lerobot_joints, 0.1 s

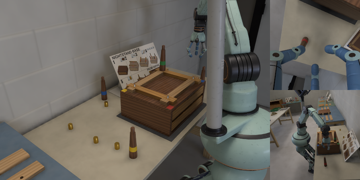R joints 34 32 84 6 58 -45, 453 -310 251, -1 1 -100, 99 13 -1, 49, tips 0 -32 146, 29 16 147, -28 17 147. Torso joints 255. Base. Camera -499 819 752, 73 -50 -47, -57 -82 -1
{"j1.pos": 34.0, "j2.pos": 32.1, "j3.pos": 83.6, "j4.pos": 6.2, "j5.pos": 57.9, "j6.pos": -44.7, "grip.pos": 34, "thumb_x.pos": 0.0, "thumb_y.pos": -32.2, "thumb_z.pos": 146.4, "index_x.pos": 28.6, "index_y.pos": 15.8, "index_z.pos": 146.7, "middle_x.pos": -28.1, "middle_y.pos": 16.5, "middle_z.pos": 146.6, "t1.pos": 255.5, "forward.pos": 0.0, "left.pos": 0.0, "turn_left.pos": 0.0}

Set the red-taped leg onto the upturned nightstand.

{"j1.pos": 38.1, "j2.pos": 36.4, "j3.pos": 81.5, "j4.pos": 6.5, "j5.pos": 55.4, "j6.pos": -72.2, "grip.pos": 34, "thumb_x.pos": 0.0, "thumb_y.pos": -32.2, "thumb_z.pos": 146.3, "index_x.pos": 28.4, "index_y.pos": 15.8, "index_z.pos": 146.7, "middle_x.pos": -27.8, "middle_y.pos": 16.9, "middle_z.pos": 147.1, "t1.pos": 255.5, "forward.pos": 0.0, "left.pos": 0.0, "turn_left.pos": 0.0}
